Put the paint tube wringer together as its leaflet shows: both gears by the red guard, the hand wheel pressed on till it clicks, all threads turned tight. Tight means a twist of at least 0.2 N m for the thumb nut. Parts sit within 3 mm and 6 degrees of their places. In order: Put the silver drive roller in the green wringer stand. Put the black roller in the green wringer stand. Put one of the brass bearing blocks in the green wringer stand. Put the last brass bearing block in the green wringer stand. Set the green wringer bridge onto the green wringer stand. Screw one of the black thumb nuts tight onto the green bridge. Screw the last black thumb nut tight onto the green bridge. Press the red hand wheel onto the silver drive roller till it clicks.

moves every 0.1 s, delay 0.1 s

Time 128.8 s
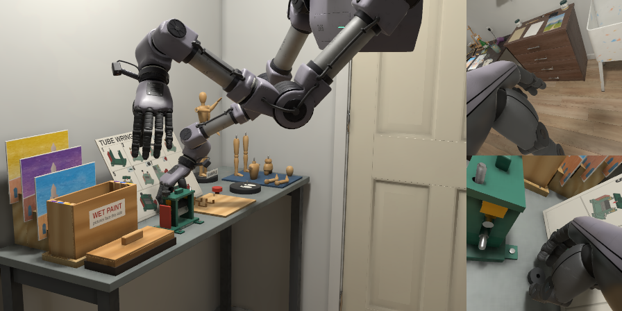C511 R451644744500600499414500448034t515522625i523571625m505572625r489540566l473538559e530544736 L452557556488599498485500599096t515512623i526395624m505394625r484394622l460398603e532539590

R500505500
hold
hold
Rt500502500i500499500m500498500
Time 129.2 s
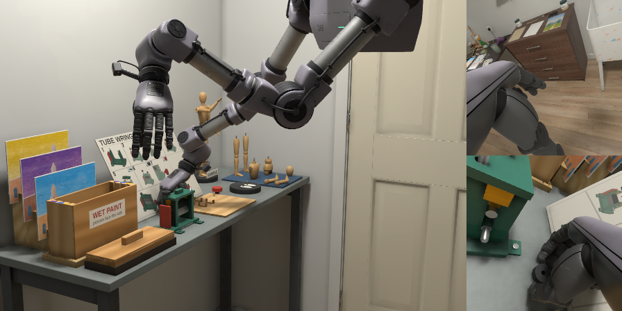C511 R451646744500600500414500448034t515522625i523571625m505572625r489540566l473538559e524544733 L453557556488599498485500599096t515512623i526395624m505394625r484394622l460398603e532539590

Rt500506500i500495500m500495500
Rm500495500
Rt500506500i500495500m500495500
Rt500505500i500495500m500495500
Rt500505500i500495500m500495500
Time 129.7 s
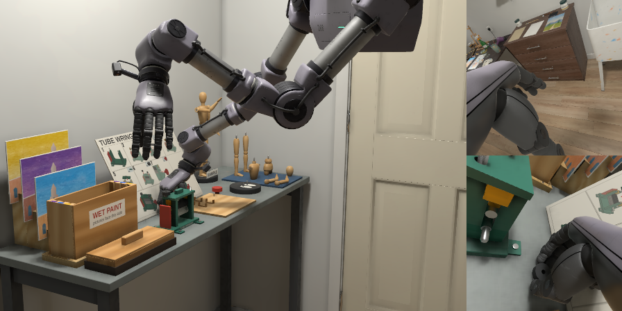C511 R451646744500600500414500448023t515528625i522566625m505566625r489540566l473538559e524544733 L453557556488599498485500599096t515512623i526395624m505394625r484394622l460398603e532539590

Rt500502500i500499500m500499500
Rt501510497i500497499m500496498r500500499
Rt502518494i500494497m500493496r500500497l500500497
Rt502522493i499490497m500490496
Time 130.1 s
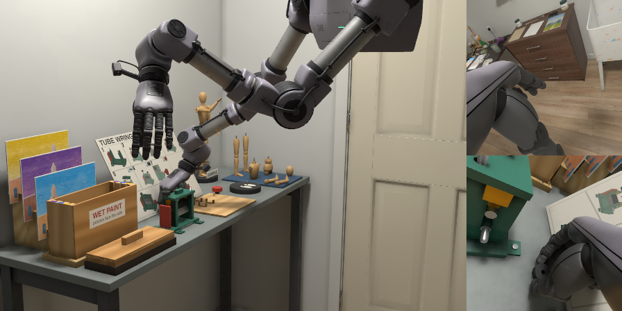C511 R451646744500600500414500448021t515529625i522564626m505565626r489540565l473538559e524544733 L453557556488599498485500599096t515512623i526395624m505394625r484394622l460398603e532539590

R500497499500499500500t502520493m500490496r500500497
R501483497500493500500m500489496r500500497l500500498
R504465495501486499500i499490497l500500498
R507450490502475499500r500500497l500500498
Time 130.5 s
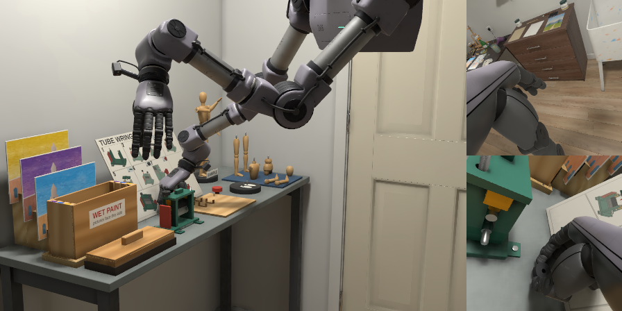C511 R451644744500600500416500445018t515532624i522564625m505565625r489540561l473538556e527544735 L452557556488599498485500599096t515512623i526395624m505394625r484394622l460398603e532539590

R509442484502465498500l500501498
R510440482502461498500r500501497l500501498
R511444482502460498500
R516455483501458498500l500501498
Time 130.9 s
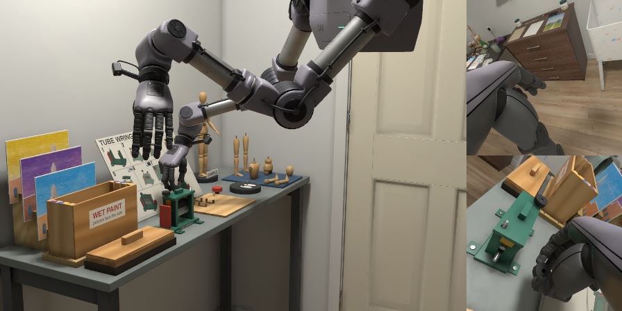C511 R454621738501600505447504415018t515531624i522564625m505565625r488540558l473539553e537539748 L452557556488599498485500599096t515512623i526395624m505394625r484394622l460398603e532539590

R518469483500457498500r500501499
R518484484498456498500
R517494484497456498500
R514504483497457497500
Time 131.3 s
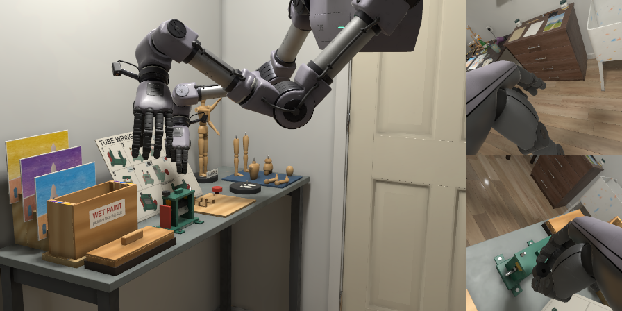C511 R461607732499600507506507400018t515532624i522564625m505565625r488542556l472539551e534536751 L453557556488599498485500599096t515512623i526395624m505394625r484394622l460398603e532539590

R512512483497458497500
R508519484497463498500
R506521487497470498500t501518494r500501499l500501500
R504515491498482498500
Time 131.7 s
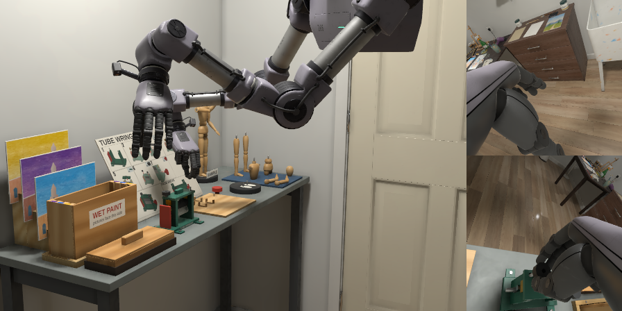C511 R466612725499600502560502420018t515532624i522564625m505565625r488542556l472539551e526543736 L452557556488599498485500599096t515512623i526395624m505394625r484394622l460398603e532539590

R502506495499492499500
hold
hold
hold
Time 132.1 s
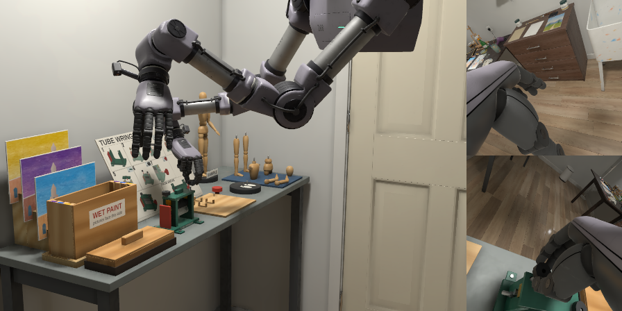C511 R468615723500600500572500431018t514531624i522564625m505565625r488543555l472540551e523545729 L453557556488599498485500599096t515512623i526395624m505394625r484394622l460398603e532539590

hold
R498502501
R497503502
R497505501
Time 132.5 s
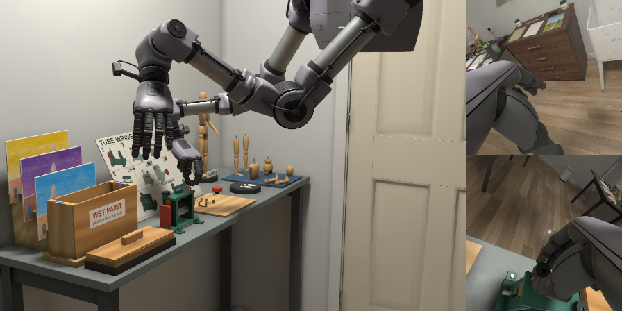C511 R467616723500600500572500431018t514531624i522564625m505565625r488543555l472540551e523545729 L453557556488599498485500599096t515512623i526395624m505394625r484394622l460398603e532539590

R499506500
R500505500
hold
hold
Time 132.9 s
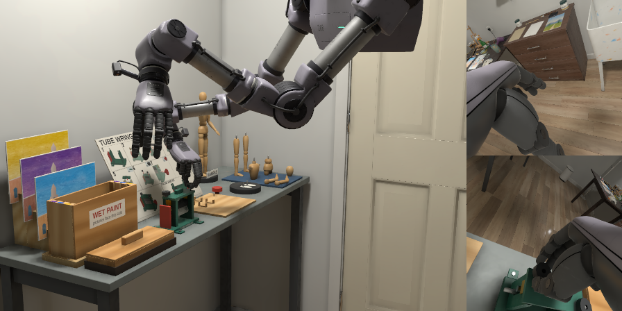C511 R467618723500600500572500431018t514531624i522564625m505565625r488543555l472540551e521545727 L453557556488599498485500599096t515512623i526395624m505394625r484394622l460398603e532539590

hold
R500502500
R500504500
R500504500500503500500
R500503500500509500500
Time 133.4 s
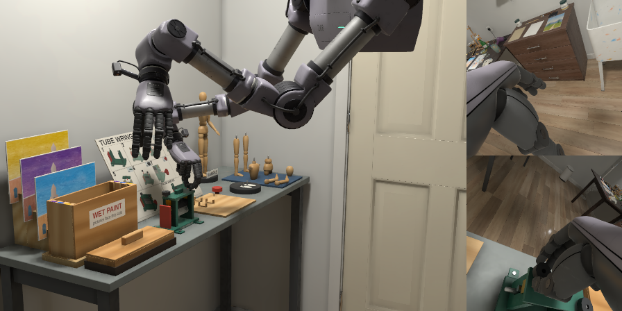C511 R467619723500600500572500431018t514531624i522564625m505565625r488543555l472540551e521545727 L453557556488599498485500599096t515512623i526395624m505394625r484394622l460398603e532539590

R500501500501526500500
R501501500501544500500
R501501500500556500500
R501501500499560500500
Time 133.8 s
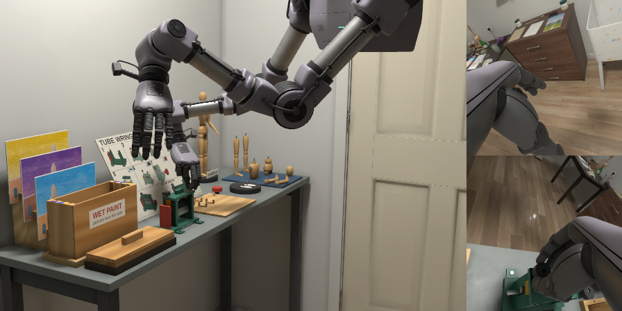C511 R467619723501600501544501410018t514531624i522564625m505565625r488543555l472540551e527544735 L453557556488599498485500599096t515512623i526395624m505394625r484394622l460398603e532539590

R501501499500562501500
R501501499500561501500
R501501499500558501500
R499501500500553501500t505519494
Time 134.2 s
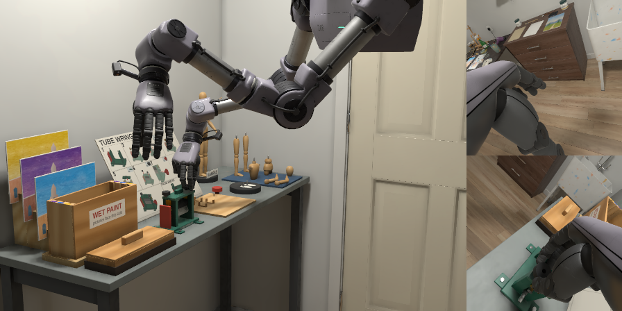C511 R468619723502600501460501408018t512531624i522563625m505564625r488543555l472540551e548540750 L453557556488599499485500599096t515512623i526395624m505394625r484394622l460398603e532539590

R499502500500552501500
R500501499500551501500
R500500499501550501500
R500501499501552500500
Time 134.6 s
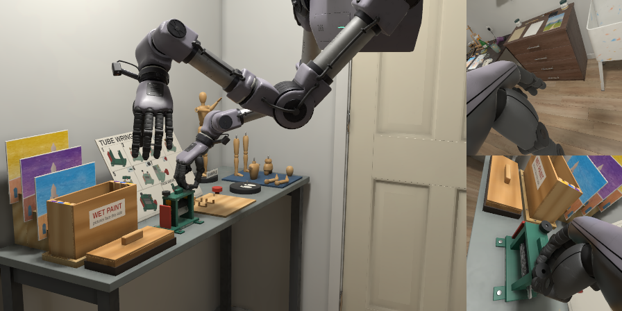C511 R467619722501600499408501460018t515531624i522563625m505564625r488543555l472540551e564544744 L453557556488599498485500599096t515512623i526395624m505394625r484394622l460398603e532539590

R499501499501555500500
R499501499501558500500
R499501499501561500500
R499501499502562500500
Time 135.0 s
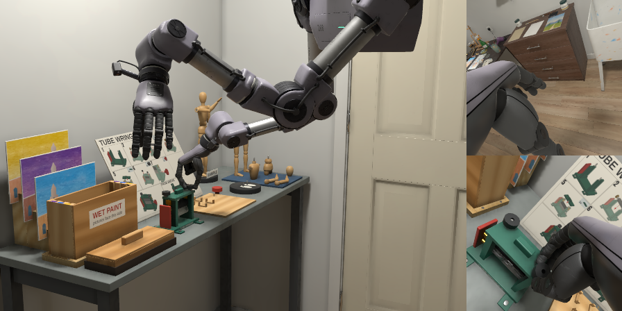C511 R467619722501600498407501536018t515531624i522563625m505564625r488543555l472540551e569554725 L453557556488599498485500599096t515512623i526395624m505394625r484394622l460398603e532539590

R499500499502563500500
R499500499501562500500
R498500500501563499500
R498500500501562499500
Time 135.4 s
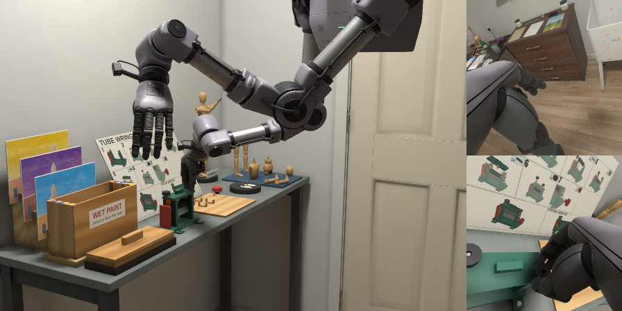C511 R466619722499600499469501595018t515531624i522563625m505564625r488543555l472540551e555559707 L453557556488599498485500599096t515512623i526395624m505394625r484394622l460398603e532539590

R498500500501562499500
R499500500501543499500
R499499499500518499500
hold
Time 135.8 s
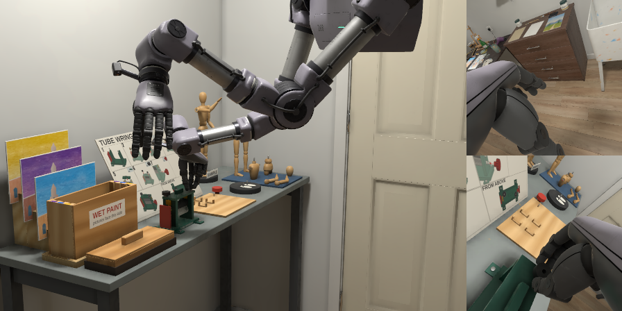C511 R466619723499600500546500589018t514531624i522563625m505565625r488543555l472540551e535557701 L452557556488599498485500599096t515512623i526395624m505394625r484394622l460398603e532539590

hold
R501498500500497499500t503516495i499492497m500491496
R502496501500491499500t501507498i500496499m500496498
R501495501500474500500t499500500i500501500m500501500
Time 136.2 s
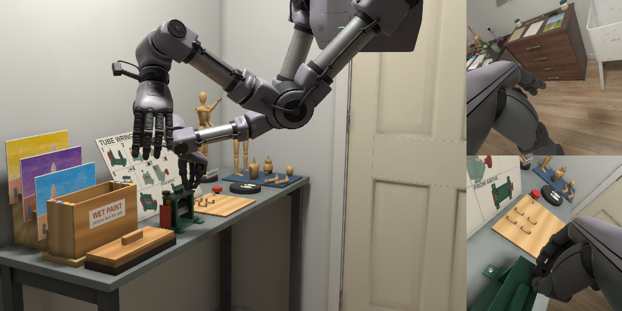C511 R466619723500600500548500588018t515531624i522564625m505564625r488543555l472540551e534556701 L453557556488599498485500599096t515512623i526395624m505394625r484394622l460398603e532539590

R501494501500456500500t499500500
R501495501500445500500t499500500i500501500m500501500
R501498501500443500500t499500499i500501500m500501500
R501500501500442501500t499499499i500503500m500503500
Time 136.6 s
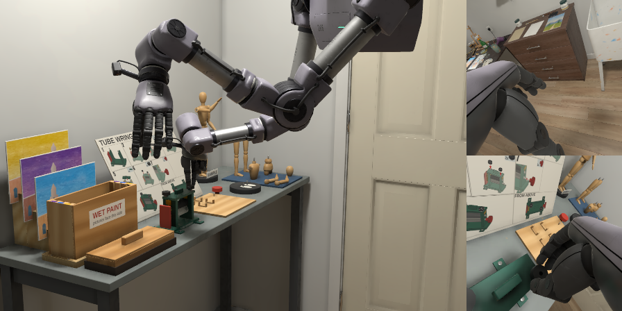C511 R466617723501600499496501600022t515528625i522565625m505565625r488543555l472540551e548559704 L452557556488599498485500599096t515512623i526395624m505394625r484394622l460398603e532539590

R501500500500443501500t499497499
R501499500500444501500
R501499500499444501500
R501499500499443501500t500499500r500499503l500499502
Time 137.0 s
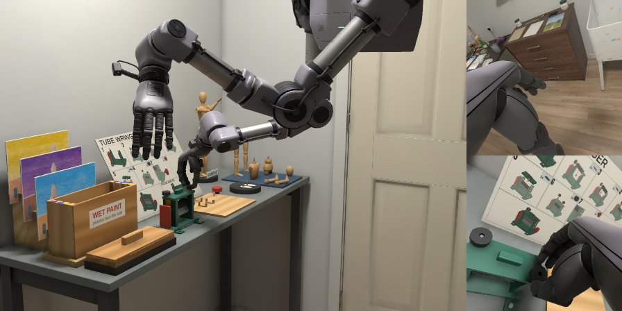C511 R466617723501600500424501565027t514525624i522567625m505568625r488543555l472540551e565557717 L453557556488599498485500599096t515512623i526395624m505394625r484394622l460398603e532539590

R500499500499443501500t501500501r500499505l500499504
R500499500499445501500i500501500r500499505l500499504
R500499500499446501500r500499506l500499504
R501499500499449500500r500499505l500499504
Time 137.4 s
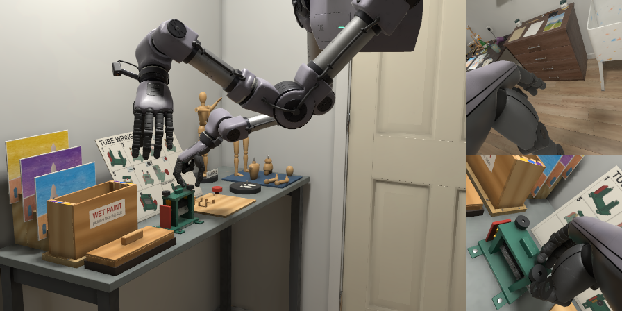C511 R467617723501600501401501490028t515525625i522568625m505568625r488542560l473539555e568548737 L453557556488599498485500599096t515512623i526395624m505394625r484394622l460398603e532539590

R500499500499450499500r500499504l500499503
R500499500499449499500l500499502
R500499500498447500500
R500498500498445500500
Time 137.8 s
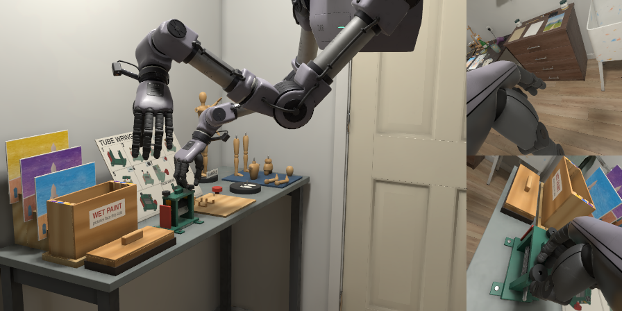C511 R467618723501600502432502426028t515525625i522569625m505568625r489540565l473538559e556540751 L453557556488599498485500599096t515512623i526395624m505394625r484394622l460398603e532539590

R500498500498443499500
R500499499499443499500
R500499499499443499500
R500501500500443499500
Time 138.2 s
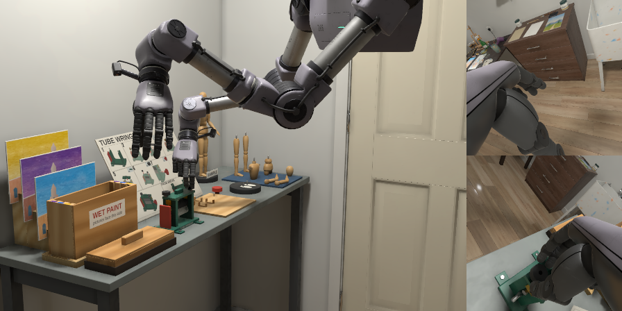C511 R467617723499600500505500400028t515525625i522569625m505568625r489540565l473538559e538541745 L452557556488599498485500599096t515512623i526395624m505394625r484394622l460398603e532539590

R499503500500443499500
R500504498500454498500
R500502498501474498500
R501500499
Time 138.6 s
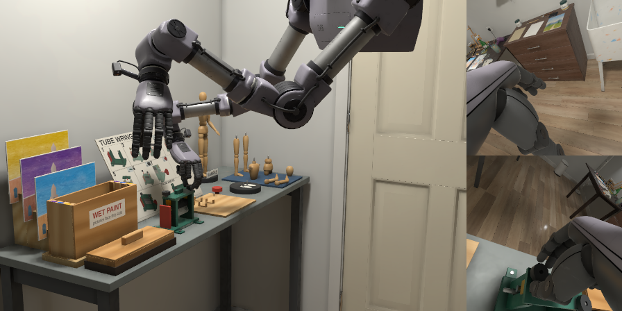C511 R467619723499600499573500431028t515525625i522569625m505568625r489540565l473538559e521545727 L452557556488599498485500599096t515512623i526395624m505394625r484394622l460398603e532539590

hold
hold
Rt500505500i500497500m500497500
Rt500506500i500496500m500495500
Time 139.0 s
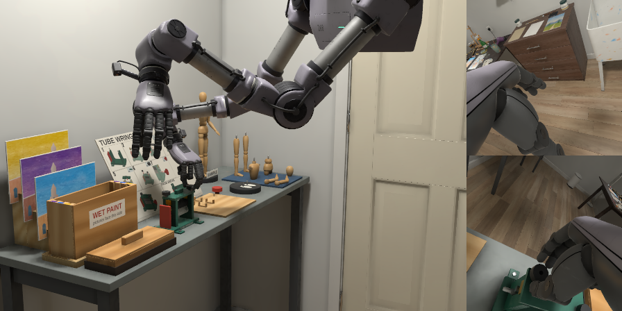C511 R467619723500600500578500437029t515525625i522569625m505568625r489540565l473538559e520545725 L453557556488599498485500599096t515512623i526395624m505394625r484394622l460398603e532539590

Rt500502500i500496500m500495500
Ri500495500m500495500
Ri500496500m500495500
Ri500499500m500495500
